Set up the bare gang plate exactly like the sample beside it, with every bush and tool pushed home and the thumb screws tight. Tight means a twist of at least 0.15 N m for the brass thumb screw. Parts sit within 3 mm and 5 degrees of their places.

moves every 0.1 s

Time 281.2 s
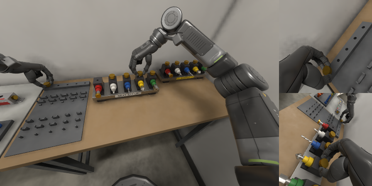C546 R505564344500600500402500479018t515530624i524564625m506563624r490540562l479540556e583544307 L391583338500600500486500401017t515470624i524437625m505437625r490460562l479460556e374551238 E485531

Rt501512497i499493498m499496498r500500497l500500498 Lt502484495i498510497m500508497l500500498
Rt501510497i499494498r500500497l500500498 L501497499t502486496i498509498m501507498r500500497l500500498
Rm500497499l500501498 L501490499t502487496i499508498l500500498
Rt500509497i499495498r500501497l500501498 L502480499m500506498r500499497l500499498
Rl500501498 L507469499t501489497i499507498l500499498
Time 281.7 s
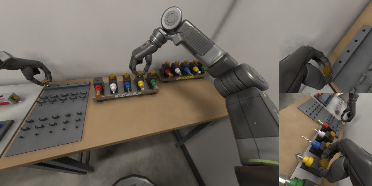C546 R505564344500600500402500479019t515530624i523564625m506563624r490541558l478540553e583544307 L391578338500600500486500401018t515470624i524437626m506437625r490459558l479460553e374550239 E485531

Rt500511497 L513461498t501491498i499506498m500505498r500499498e505482508
Rt501513496i499493498m500496498r500501499l500501499 L521457497499498500500t501492498i499505498m500504498l500499499
Rt501515496i499492498m500495498l500501499 L528459497499496500500t501493498r499499499l500499499
Rm500494498r500501499 L537470497500491501500i499504499m500503499
Rt501516495i499491498r499501499 L543483496500486501500t501491498i499505499m500504499r500499499
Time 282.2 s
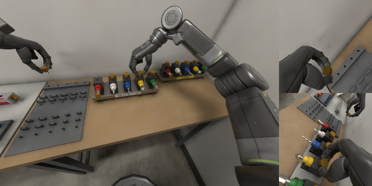C547 R505564344500600500402500479018t515530624i524564625m506563624r490542556l478542551e583544307 L406559336499600500496500400019t515471624i524438625m506437625r490458557l478458551e377540243 E485531

L545492495500483500500t502487496i498506498m500505498r500499499
Rt501514496 L544496496500482500500t502486497i498507498m500506498e513486515
Rt501513496i499492497r500501500 L544498496500482500500t502487497
Rt501512497i499493498m499495499 L544498496500482500500
Rt500511497i499494498m499496498 L544500495500482500500t501488497i499507498
